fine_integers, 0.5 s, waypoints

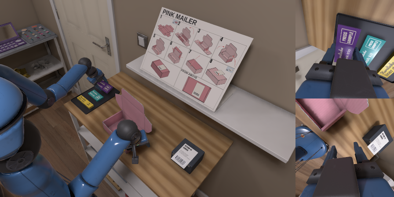R 453 -171 1007, 34 12 -93, 85 -45 25, 56. L 602 414 908, 37 0 -93, -92 -12 -37, 57. Base. Camera 137 -588 1808, 47 55 -70, 76 -65 0
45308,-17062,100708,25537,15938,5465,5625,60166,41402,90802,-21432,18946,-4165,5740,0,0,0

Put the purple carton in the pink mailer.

45202,-17086,100795,25532,15935,5478,5625,53870,40236,93802,-21426,18939,-4163,4675,8,23,-7
